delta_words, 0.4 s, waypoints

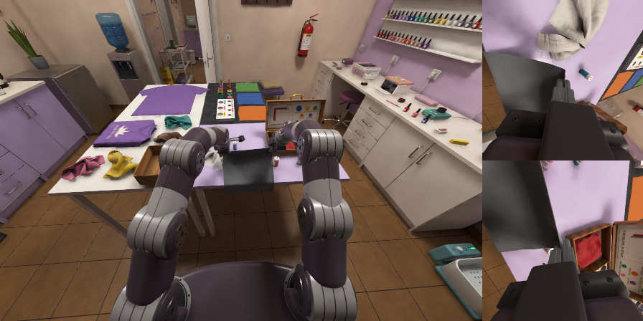R 164 570 654, -16 86 48, -5 -49 87, 6. L -78 577 635, 4 87 49, -5 -49 87, 2. Base. Camera 1505, 0 71 70, 100 0 0

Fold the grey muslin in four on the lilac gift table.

R left 2 down 10 away 20 tipaway 1 close 6 L left 1 down 11 away 20 tipaway 0 close 2 B500500500
